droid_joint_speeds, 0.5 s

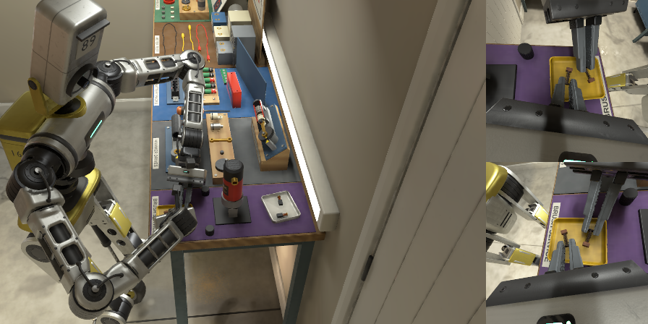R joints 58 41 -79 110 -76 66 -66, 304 -23 30, -39 59 -71, 83 55 0, 10. L joints 76 51 -105 124 -100 30 -18, 330 30 31, 4 -71 -71, -100 -6 0, 10. Torso joints 427. Base. Camera 646 -914 1144, -11 72 -68, 98 19 4

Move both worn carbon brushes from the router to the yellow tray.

[-0.03, -0.01, -0.01, -0.04, -0.01, -0.01, -0.04, 0.80, -0.04, -0.02, -0.01, -0.04, -0.02, -0.03, -0.02, 0.80, 0.000, 0.000, 0.000, 0.000]
